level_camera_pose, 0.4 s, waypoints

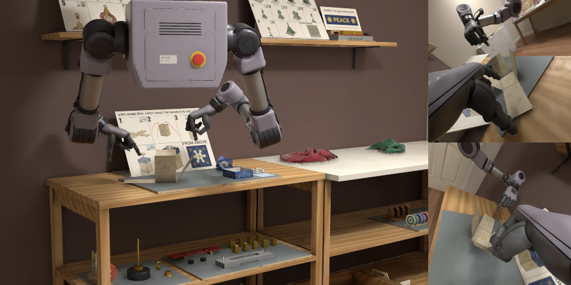R -75 263 2372, -18 98 1, -98 -18 3, 0, tips 30 48 86, 20 41 122, 5 43 78, -11 40 71, -27 37 64. L -347 332 2365, 21 98 2, -97 21 -11, 71, tips 16 12 123, 26 -105 124, 5 -43 74, -11 -40 66, -27 -38 60. Base. Camera 443, 0 12 99, 100 0 0
R481566843482598501402482503000t500500500i500500500m500500500r500500500l500500500 L413583841521598502403521489071t500500500i500500500m500500500r500500500l500500500 B500500500

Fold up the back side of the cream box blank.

R468568842489599500401489499000t492496496i500504501m500500496r500501496l500500495 L414587841517599502402517490056t500490501i499515501r500500501l500501499
